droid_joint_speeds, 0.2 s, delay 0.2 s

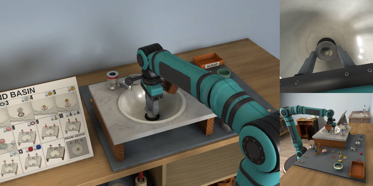R joints -15 -12 111 0 81 98, 520 120 104, 0 0 -100, 99 11 0, 57. Camera -496 402 924, 79 -18 -58, -25 -97 -3

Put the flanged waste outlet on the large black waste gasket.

[0.01, -0.01, 0.01, 0.00, 0.00, -0.01, 0.59]
